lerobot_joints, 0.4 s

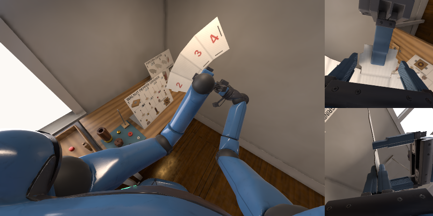R joints 12 31 88 104 -79 -34, 638 -121 447, 25 92 30, -88 8 46, 5. L joints -39 42 108 -25 -92 86, 631 -107 452, 86 -16 -49, -40 38 -83, 94. Torso joints 685. Base. Camera 106 14 806, 62 12 -77, 18 -98 0
{"right_j1.pos": 12.4, "right_j2.pos": 31.1, "right_j3.pos": 88.0, "right_j4.pos": 104.4, "right_j5.pos": -79.4, "right_j6.pos": -33.5, "right_grip.pos": 6, "left_j1.pos": -38.7, "left_j2.pos": 42.0, "left_j3.pos": 108.2, "left_j4.pos": -24.6, "left_j5.pos": -92.4, "left_j6.pos": 85.9, "left_grip.pos": 100, "t1.pos": 685.2, "forward.pos": 0.0, "left.pos": 0.0, "turn_left.pos": 0.0}

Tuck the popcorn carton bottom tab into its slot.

{"right_j1.pos": 12.2, "right_j2.pos": 31.0, "right_j3.pos": 88.3, "right_j4.pos": 104.2, "right_j5.pos": -79.2, "right_j6.pos": -33.4, "right_grip.pos": 0, "left_j1.pos": -35.2, "left_j2.pos": 34.6, "left_j3.pos": 120.7, "left_j4.pos": -16.2, "left_j5.pos": -88.5, "left_j6.pos": 78.3, "left_grip.pos": 91, "t1.pos": 685.2, "forward.pos": -0.1, "left.pos": 0.0, "turn_left.pos": 0.0}
